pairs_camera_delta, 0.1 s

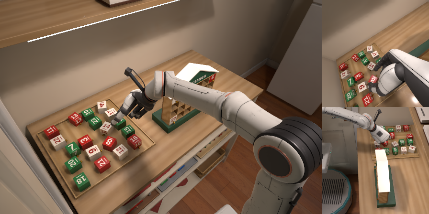R -182 45 891, -69 68 23, 1 -31 95, 31, tips 21 30 177, 21 103 178, 9 62 105, -14 57 94, -30 56 85. Base. Camera 852, 6 -71 -71

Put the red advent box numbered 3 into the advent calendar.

position x=-49 y=+17 z=+26 rotation rx=+10.1 ry=-10.7 rz=-9.6 grip=-1 thumb thumb_x=-1 thumb_y=+0 thumb_z=+0 index index_x=+0 index_y=+0 index_z=+0 middle middle_x=+0 middle_y=+0 middle_z=+0 ring ring_x=+0 ring_y=+0 ring_z=-1 little little_x=+0 little_y=+0 little_z=+0 | base forward=+0 left=+0 turn_left=+0.0
